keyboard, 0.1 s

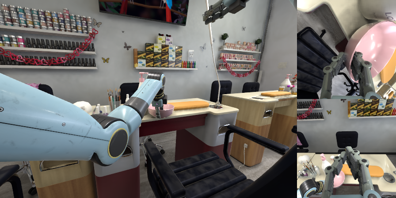R 246 -237 544, -37 16 91, 93 0 38, 0. L 60 224 601, 12 87 47, 20 -49 85, 9. Head 26 12. Camera 253, 0 21 98, 100 0 0

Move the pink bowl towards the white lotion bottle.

L> f1 s1 x9
